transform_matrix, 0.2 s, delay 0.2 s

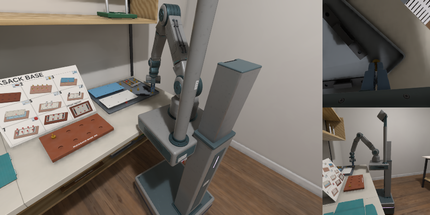R 494 -96 33, 0 0 -100, -57 -82 0, 4. Base. Camera -375 513 593, 64 -53 -56, -59 -80 8
matrix: 0.822 -0.569 0.001 0.494 -0.569 -0.822 0.004 -0.096 -0.002 -0.004 -1.000 0.033; gripper: 0.004
base: 0.000 0.000 0.000

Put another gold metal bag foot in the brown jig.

matrix: 0.822 -0.570 0.001 0.494 -0.570 -0.822 0.004 -0.095 -0.001 -0.004 -1.000 0.052; gripper: 0.000
